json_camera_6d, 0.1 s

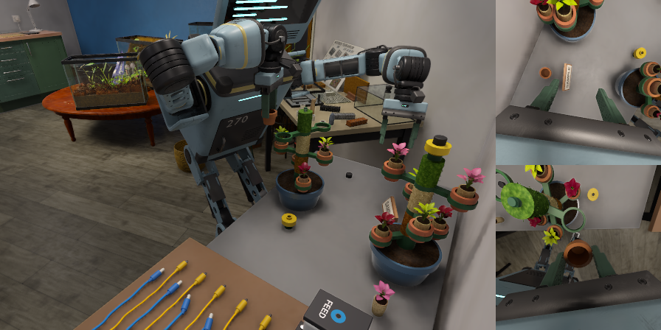R 65 -166 921, 2 86 50, -42 46 -78, 48. L 443 -69 899, -10 97 24, -92 -18 34, 69. Base. Camera 1373, -2 -86 -50
{"right": {"position": [0.065, -0.166, 0.921], "rotation": [0.909, 0.193, -0.370, -0.417, 0.465, -0.781], "gripper": 0.048}, "left": {"position": [0.443, -0.069, 0.899], "rotation": [-0.367, 0.186, -0.911, -0.924, -0.182, 0.335], "gripper": 0.069}, "base": [0.000, 0.000, 0.000]}

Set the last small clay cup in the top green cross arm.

{"right": {"position": [0.102, -0.166, 0.902], "rotation": [0.908, 0.190, -0.372, -0.417, 0.465, -0.781], "gripper": 0.046}, "left": {"position": [0.479, -0.031, 0.908], "rotation": [-0.322, 0.184, -0.929, -0.943, -0.152, 0.296], "gripper": 0.069}, "base": [0.000, 0.000, 0.000]}
